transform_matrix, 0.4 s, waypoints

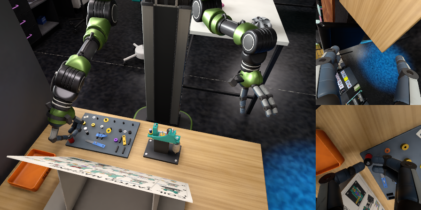R 574 -245 891, 6 -3 -100, -92 38 -7, 13, tips 0 -16 129, 12 15 131, -12 14 130. L 413 403 1009, 61 33 -72, -63 -34 -70, 126, tips 0 75 145, 12 -74 147, -12 -74 147. Base. Camera 952 165 1533, -68 -13 -72, -20 98 1
right matrix: -0.376 -0.925 0.061 0.574 -0.927 0.375 -0.026 -0.245 0.001 -0.066 -0.998 0.891; gripper: 0.013; thumb: 0.000 -0.016 0.129; index: 0.012 0.015 0.131; middle: -0.012 0.014 0.130
left matrix: 0.479 -0.632 0.609 0.413 -0.878 -0.342 0.334 0.403 -0.003 -0.695 -0.719 1.009; gripper: 0.126; thumb: 0.000 0.075 0.145; index: 0.012 -0.074 0.147; middle: -0.012 -0.074 0.147
base: 0.000 0.000 0.000

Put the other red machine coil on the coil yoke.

right matrix: -0.376 -0.925 0.062 0.575 -0.927 0.375 -0.025 -0.245 0.000 -0.067 -0.998 0.887; gripper: 0.008; thumb: 0.000 -0.012 0.129; index: 0.012 0.010 0.130; middle: -0.012 0.010 0.130
